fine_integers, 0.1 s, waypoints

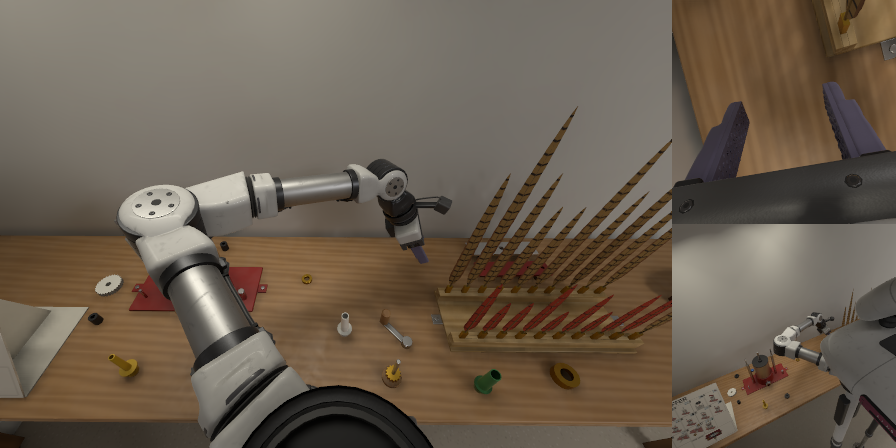R 678 -195 120, 1 -49 -87, -100 5 -4, 58. Base. Camera 251 1 618, 71 1 -70, 1 -100 0
67767,-19461,11954,18808,-20048,5350,5762,0,0,0

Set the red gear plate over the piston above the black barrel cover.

69023,-27206,10244,19202,-18893,5734,5762,59,-60,-7
